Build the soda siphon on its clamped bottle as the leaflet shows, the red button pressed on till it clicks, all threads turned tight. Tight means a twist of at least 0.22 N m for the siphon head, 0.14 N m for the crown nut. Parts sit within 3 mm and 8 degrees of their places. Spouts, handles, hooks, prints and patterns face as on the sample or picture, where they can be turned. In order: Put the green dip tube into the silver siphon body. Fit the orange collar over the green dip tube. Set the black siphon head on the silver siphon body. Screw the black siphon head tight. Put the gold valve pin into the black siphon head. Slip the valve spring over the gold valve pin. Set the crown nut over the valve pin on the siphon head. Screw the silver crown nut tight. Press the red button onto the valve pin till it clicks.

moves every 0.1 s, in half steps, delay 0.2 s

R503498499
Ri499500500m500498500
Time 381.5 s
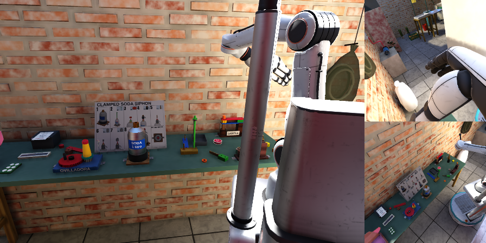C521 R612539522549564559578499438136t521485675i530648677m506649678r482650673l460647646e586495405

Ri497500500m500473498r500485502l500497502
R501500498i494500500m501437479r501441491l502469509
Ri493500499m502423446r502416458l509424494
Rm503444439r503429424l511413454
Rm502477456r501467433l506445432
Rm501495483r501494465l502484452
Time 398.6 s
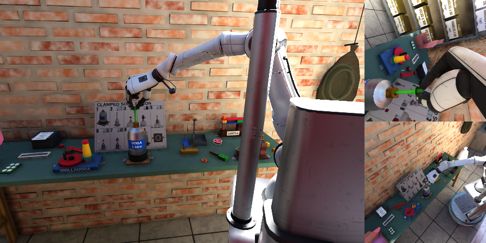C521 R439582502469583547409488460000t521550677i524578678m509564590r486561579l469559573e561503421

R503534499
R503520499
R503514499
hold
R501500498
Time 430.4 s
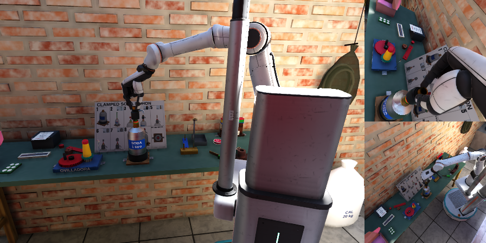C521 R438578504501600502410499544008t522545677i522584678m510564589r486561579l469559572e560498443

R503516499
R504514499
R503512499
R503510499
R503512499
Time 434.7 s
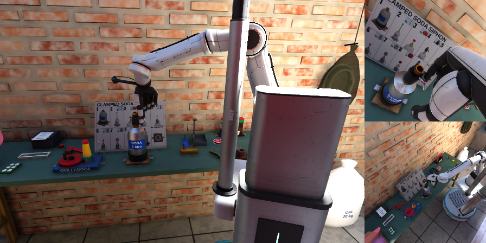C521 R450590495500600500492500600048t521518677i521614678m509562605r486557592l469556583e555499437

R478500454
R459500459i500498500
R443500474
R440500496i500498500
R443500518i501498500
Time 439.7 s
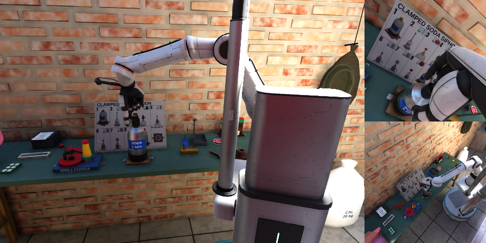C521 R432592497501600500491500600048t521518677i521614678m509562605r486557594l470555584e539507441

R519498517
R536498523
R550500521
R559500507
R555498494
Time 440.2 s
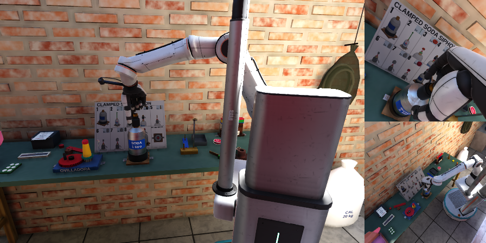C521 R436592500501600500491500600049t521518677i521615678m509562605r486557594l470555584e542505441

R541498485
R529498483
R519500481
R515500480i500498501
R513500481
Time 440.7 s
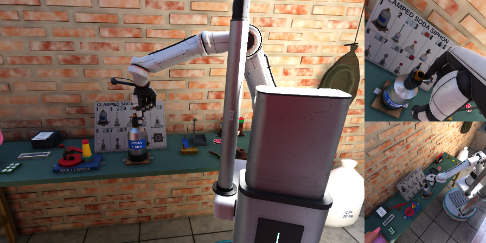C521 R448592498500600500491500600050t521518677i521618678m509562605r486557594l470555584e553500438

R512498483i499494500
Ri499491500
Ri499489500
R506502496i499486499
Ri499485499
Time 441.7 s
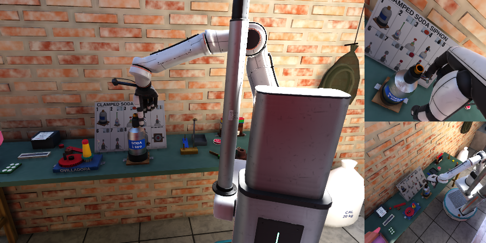C521 R450592495500600500491500600052t521518677i522620678m509562605r486557594l470555584e555499437

Ri499480498
Ri499479498
Ri500479498
Ri500478498
R506500494t500503500i500492500
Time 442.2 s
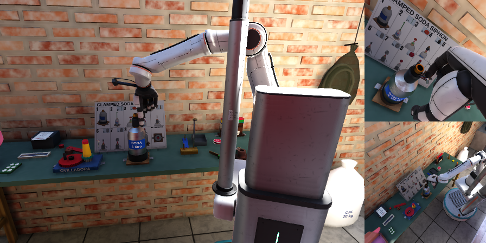C521 R450592495500600500490500600051t521518677i521619678m509562605r486557594l470555584e555499437

R505500504t500508500i500498500
R502496513t500511500i500499500
R496488518t500499500
R494476519501502498500t501502499i501493500m500500499r500500498l500500499
R498458512501500498500t501507499i501487500m500499495r500500496l500501497
R511454510503496497500t500502500i500498500m500500501r499500500l500500501
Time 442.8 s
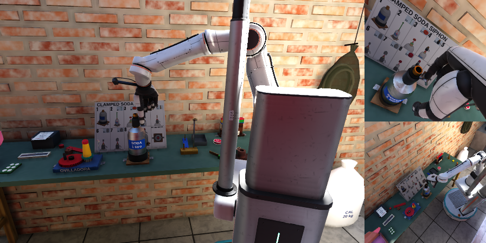C521 R450591497501600500491500600042t521527677i521618678m509562605r486557594l470555584e554500438

R540476518505492491500t500503500i500497500m500500502r500500502
R564510530507488486500t500501500i500495500
R576536537510484482500i500495500
R577552535511480480500i500495500
R575558534512480479500t500501500r500500499l501500499
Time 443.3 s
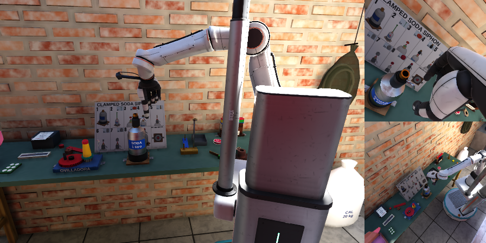C521 R457585502507600503486498599034t522529676i522608678m509562605r486557594l470555585e559498438

R575558534514480477500t500507499i500492499m500500497r500500497l501501497
R575558534514480477500t500500501i500498500m500499500r499500500l501500500
R578558533512480477500t500503500i500496500m500500499r499500500l500501500
R576556532512480477500t500496501i500502501m500500502r500500501l500500502
R574560532513480479500t500498500
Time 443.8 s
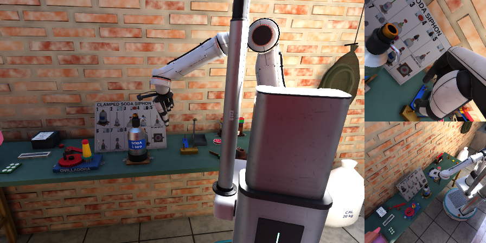C521 R480601514527595518464492593027t522533676i522601678m509561604r486557593l470556584e566496437

R570566530513482481500
R560570527510484482500
R540572518510486484500
R523564508508490488500
R510546501504494493500
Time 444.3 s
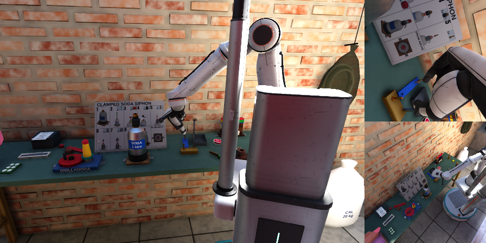C521 R498617522539586532448492585030t521531677i522603679m509561605r486557593l470556585e566496439

R504528499503496497500
hold
hold
hold
R502500501
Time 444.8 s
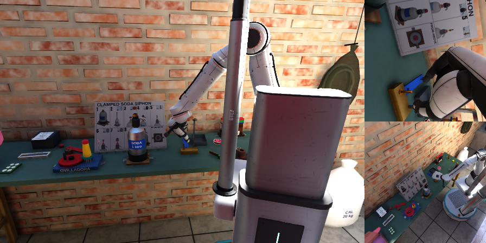C521 R501628523542582538442492581030t521531677i522603679m509561605r486557593l470556585e560498442

hold
R503502499t500504500i499495499
R503512499t500505500i499493499
R502524501t500505500
R502534501t500504500i500495500
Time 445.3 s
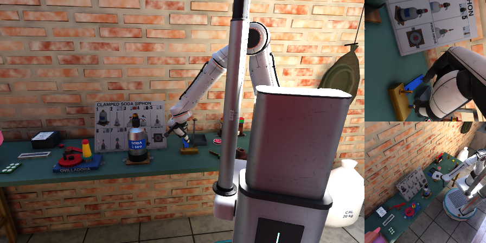C521 R501629523542582538442492581025t522534677i521599678m509561605r486557593l470556585e559499442

R502534501t500504500i500496500
R503528499t500504500i500496500
R503516499t500504500i500495500
R503506499500500500500t500504500
Rt499504500i500496500
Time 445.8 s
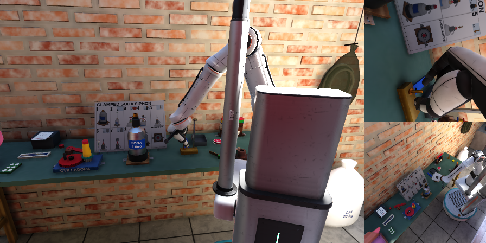C521 R501637523542582538442492581017t522539677i522594678m509561605r486557593l470556585e554501445

Rt499504500i500495500
Rt499504500i500495500
Rt500504500i500495500
Rt500505500i500495500
Rt500505500i500495500
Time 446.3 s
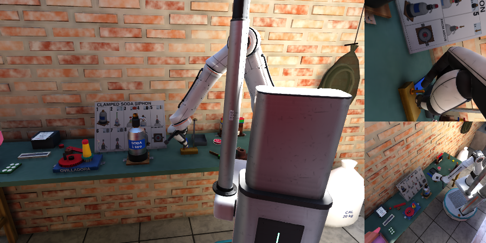C521 R501637523543582538442492581007t521545677i522587678m509561605r486557593l470556585e553501446

Rt500505500i501495500
Rt500505500i501495500
Rt500505500i501495500
Rt500505500i500495500
Rt500502499i500498499
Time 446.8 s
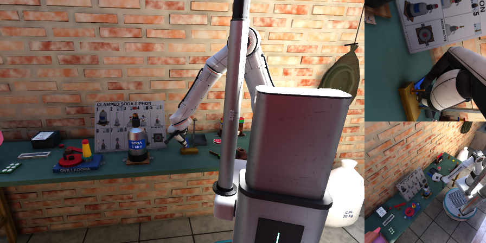C521 R501637523543582538442492581000t521553677i523579679m509562605r486557593l470556585e553501446

Rt501505498i501494498m500500497r500500498l500500497
Rt501506497i501494497m500499495r500500496l501500496
R500496500t501507498i501493498r500500496
R500486500m500500495r500500496l501501496
R503472499m500500495r500500496
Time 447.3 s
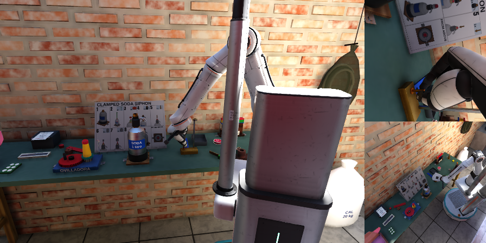C521 R501637523543582538442492581000t521554676i523578678m509561601r486557590l470556581e553501446

R503454499r500500496l500501497
R501438498m500500496r500501496l500501497
R497420497m500500496r500501496l500501497
R491406495498502499500
R484402492m500501497r499502498l500501498
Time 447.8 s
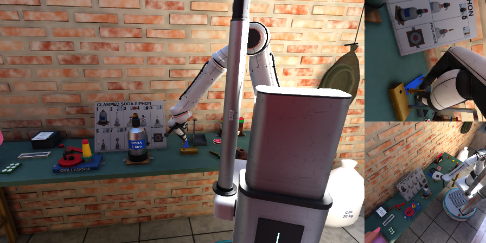C521 R501623523542582538442492581000t521553677i523578678m509561595r486558584l470558576e563497440

R475404487
R463410479501502498500
R450420472
R432438464501502498500
R423454459500504500500
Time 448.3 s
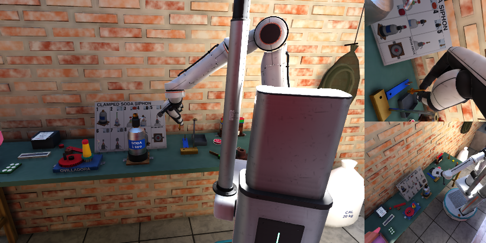C521 R494601519543582537443493582000t521553677i523578678m509563592r486559582l469559574e571495435

R420460456
R424456455500502500500
R431448453502502501500
R435442456
R431442468502502501500
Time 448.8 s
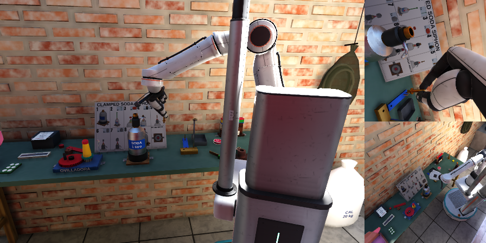C521 R471586507544582537445492583000t521553677i523577678m509563592r486559582l469559574e560498435

R422448482
R412458493502500501500
R414468504502500501500
R422480507502502501500
R439492506
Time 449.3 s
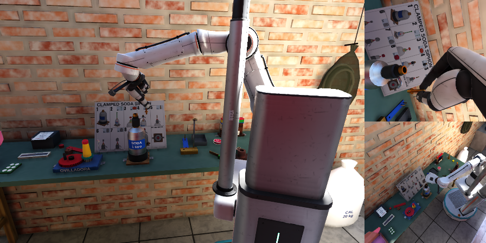C521 R448573502544581538446490584000t521553677i523577678m509563592r486559582l469559574e543504436

R463504502
R484510503504498501500
hold
R502502501
R502498501499500502500
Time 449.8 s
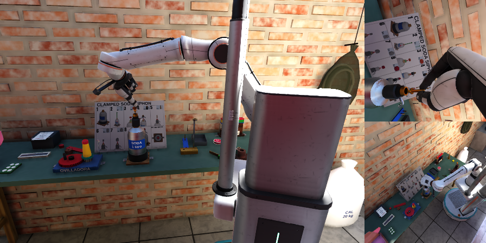C521 R438574503545580539447489584000t521553677i523577678m509563592r486559582l469559574e534510437

hold
hold
R504504501499500502500
R506510502
R506514502501500503500
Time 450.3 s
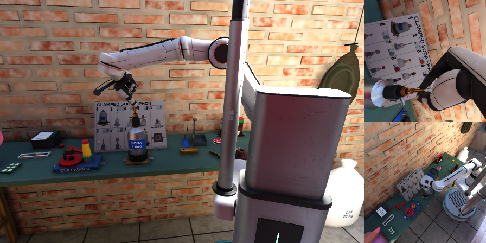C521 R438574503544581539447489584000t521553677i523577678m509563592r486559582l469559574e534510437

R504514501
R502510501
R502506501
R502504501
hold
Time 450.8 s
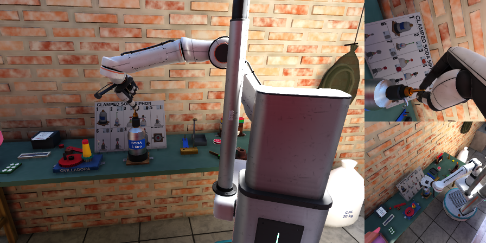C521 R439577504543581539447488584000t521553677i523577678m509563592r486559582l469559574e534510437

R503500499
R503500499
R502504501
R504506501
hold
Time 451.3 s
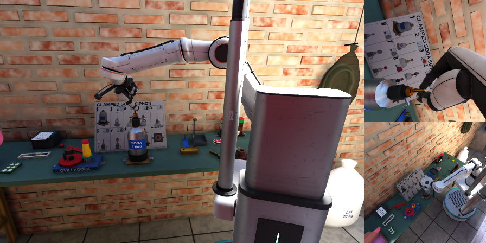C521 R438578504543581539447488584000t521553677i523577678m509563592r486559582l469559574e534510437

hold
hold
R504496501
R504492501
hold
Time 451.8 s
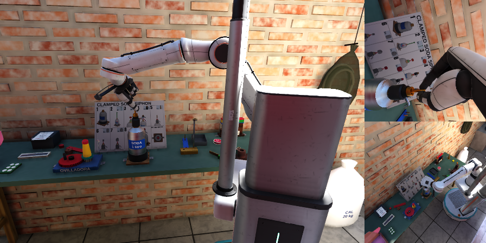C521 R439578503543581539447488584000t521554676i523577678m509563592r486559582l469559574e534510437

hold
R502500501
hold
R502502501
hold
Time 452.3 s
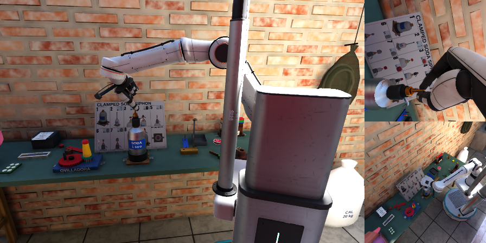C521 R439578504543581539447488584000t521554677i523577678m509563592r486559582l469559574e534510437

R504502501
R504504501
hold
hold
R503496499
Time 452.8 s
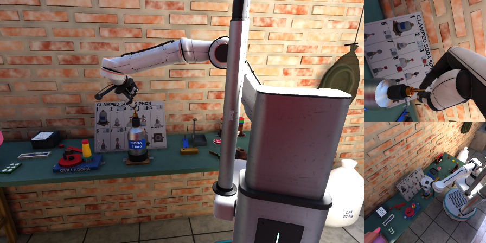C521 R439578504543581539447488584000t521554676i523577678m509563592r486559582l469559574e534510437

R503492499
hold
hold
R502500501
hold
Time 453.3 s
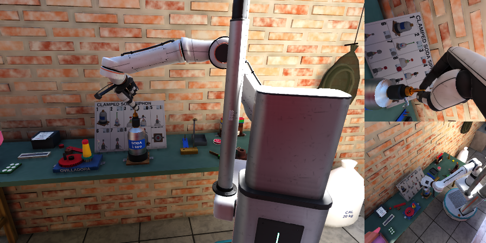C521 R439578503543581539447488584000t521554677i523577678m509563592r486559582l469559574e534510437

R503502499
hold
R504502501
R504504501
hold
